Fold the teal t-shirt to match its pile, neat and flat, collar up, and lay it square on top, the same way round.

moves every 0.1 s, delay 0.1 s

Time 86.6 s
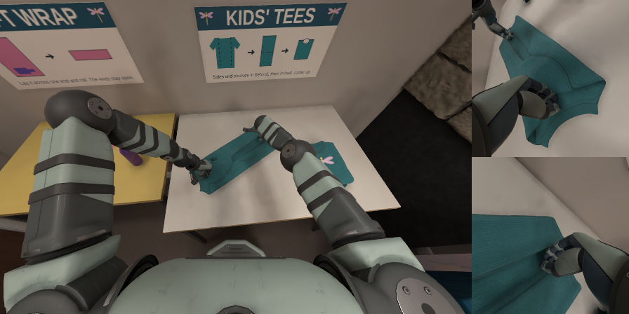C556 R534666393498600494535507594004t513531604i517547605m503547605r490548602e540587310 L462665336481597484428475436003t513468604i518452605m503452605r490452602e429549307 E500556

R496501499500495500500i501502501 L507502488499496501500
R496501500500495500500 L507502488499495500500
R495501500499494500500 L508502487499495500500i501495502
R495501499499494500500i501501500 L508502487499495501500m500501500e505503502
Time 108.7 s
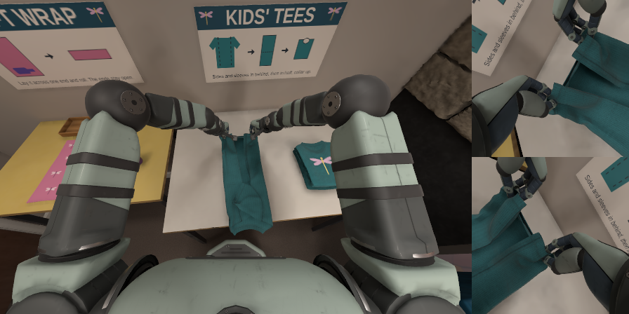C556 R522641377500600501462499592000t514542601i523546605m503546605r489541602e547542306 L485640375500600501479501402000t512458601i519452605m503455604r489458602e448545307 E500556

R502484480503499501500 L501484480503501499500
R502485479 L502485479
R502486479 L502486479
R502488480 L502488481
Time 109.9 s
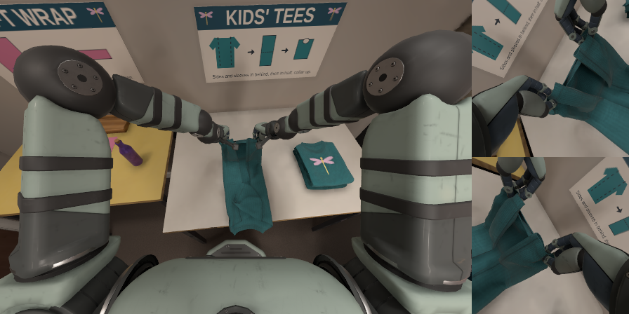C556 R523629360498600505460495592000t514542601i523546605m503546605r489541602e550525296 L487628358502600505478505403000t512458601i519452605m503455604r489458602e444530300 E500556

hold
L500499499
L501499500
hold
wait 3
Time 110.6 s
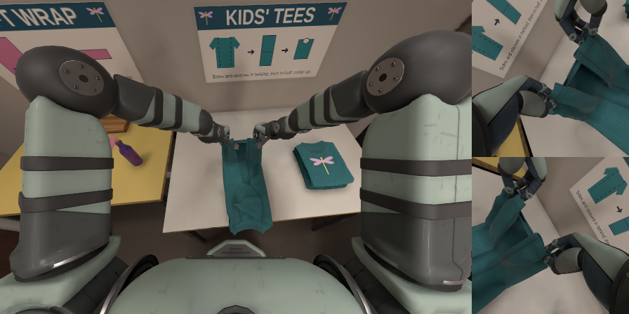C556 R523629360498600505460495592000t514542601i523546605m503546605r489541602e550525296 L487628358502600505478505403000t512458601i519452605m503455604r489458602e444530300 E500556

hold
B497500500
B487499500
B473497500
L500497495 B458495500
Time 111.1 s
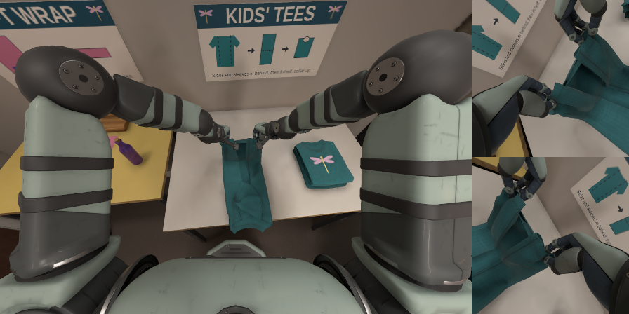C556 R523630359498600504460495592000t514542601i523546605m503546605r489541602e550525295 L487629358502600504478505403000t512458601i519452605m503455604r489458602e444529298 E500556

B448494499
B442494499
B442494500
B447495500
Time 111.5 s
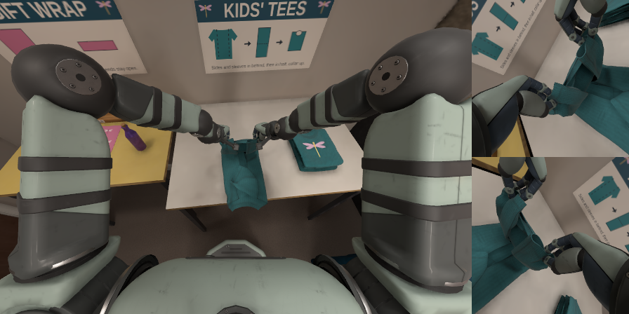C556 R523629359498600505460494592000t514542601i523546605m503546605r489541602e550524300 L487627358502600505478505403000t512458601i519452605m503455604r489458602e444529303 E500556

L499502504500500500500 B456496500
B468497500
B482498500
hold
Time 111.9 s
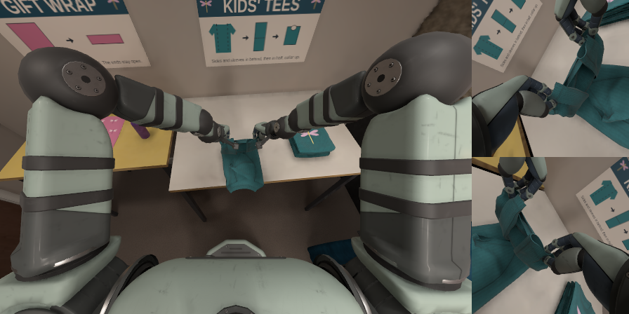C556 R523629361498600505460495592000t514542601i523546605m503546605r489541602e550526298 L487628360501600505478506403000t512458601i519452605m503455604r489458602e444530302 E500556

hold
hold
hold
hold
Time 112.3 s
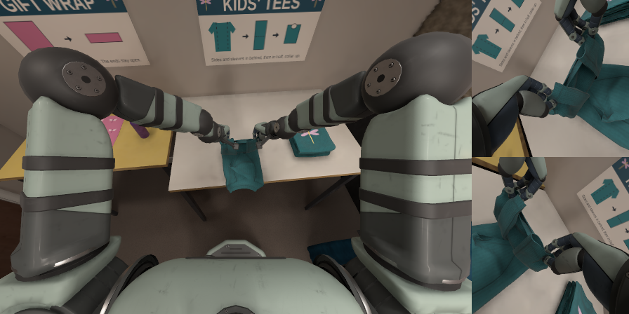C556 R523630360498600504460495592000t514542601i523546605m503546605r489541602e550525296 L487629358502600505478505403000t512458601i519452605m503455604r489458602e444530299 E500556

hold
R500499498
hold
hold
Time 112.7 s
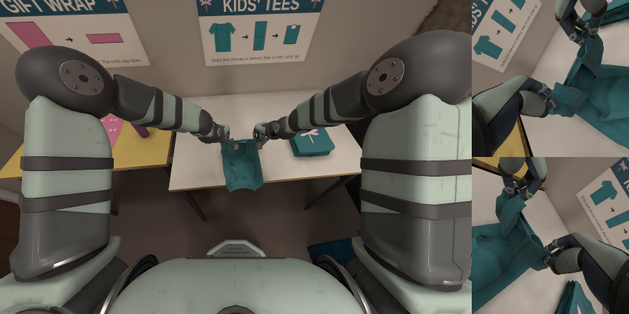C556 R523629360498600505460495592000t514542601i523546605m503546605r489541602e550525297 L487628359502600505478505403000t512458601i519452605m503455604r489458602e444530300 E500556

hold
hold
R500500495502500501500 L500500495502500499500
R501502493503500501500 L500502492503501499500
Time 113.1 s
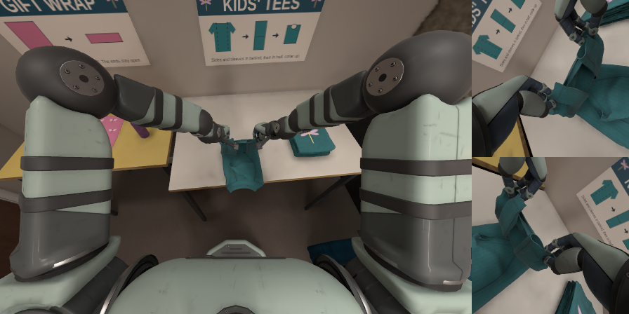C556 R523629360498600505460495592000t514542601i523546605m503546605r489541602e550525296 L487628358502600505478506403000t512458601i519452605m503455604r489458602e444530300 E500556

R501504491504500502500 L500504491505502499500
R501505490505500502500 L501505491506502499500
R501506489506500503500 L501506489506501499500
R502506488506500503500 L501506487506502498500
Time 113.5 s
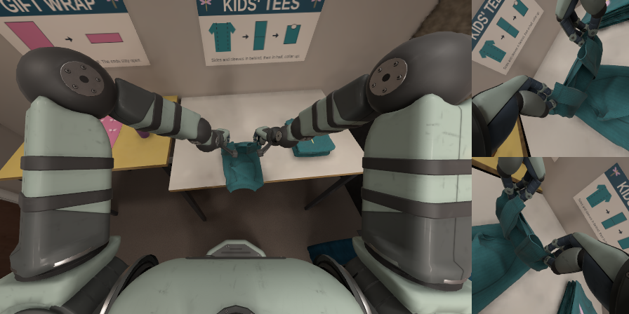C556 R524631356495599512460487591000t514542601i523546605m503546605r489541602e552525297 L487630355503599513476513404000t512458601i519452605m503455604r489458602e444530300 E500556

R502507487507500503500 L500507486507502498500
R502508486507501503500 L500508486508502498500
R501509486508500503500 L501509486508502498500
R501510486508500504500 L501509486508502497500
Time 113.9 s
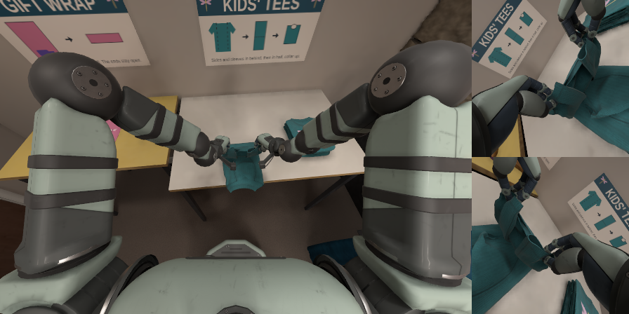C556 R524635352491597522462476589000t514542601i523546605m503546605r489541602e555528299 L488634350507597523473524407000t512458601i519452605m503455604r489458602e444532301 E500556

R502510486508500504500 L501510486508502497500
R502511486508500504500 L501510486509502498500
R502512486508500504500 L501511485508501498500
R501512486508500503500 L501512485508501497500
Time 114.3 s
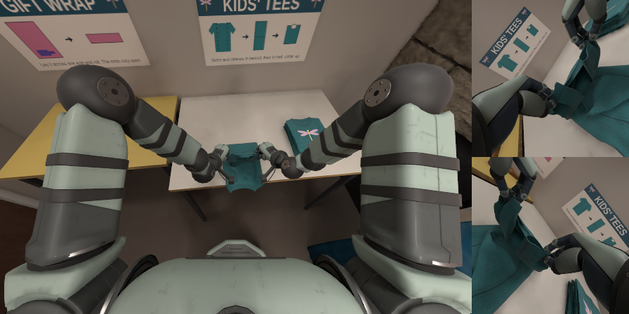C556 R524640346485593533463464586000t514542601i523546605m503546605r489541602e561536303 L488638345511593535472536411000t512458601i519452605m503455604r489458602e446537304 E500556

R501512486508500503500 L501513487508500497500
R501513487508500503500 L500513487508500498500
R501513488508500504500e521555510 L501513487508500498500
R501513488507500504500e529559501 L501513487508500497500
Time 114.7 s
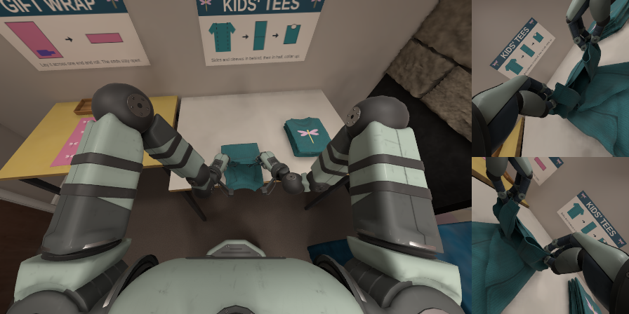C556 R525645341482588543465453581000t514542601i523546605m503546605r489541602e566553309 L489644340514588545473547416000t512458601i519452605m503455604r489458602e448546308 E500556

R502513488508500503500 L501513488507500497500i498518492
R502512488508500503500e543558483 L501513488507500498500
R502511489507500503500e545552475 L501512489506500498500
R502511491506500502500e534542475 L501511490506500498500
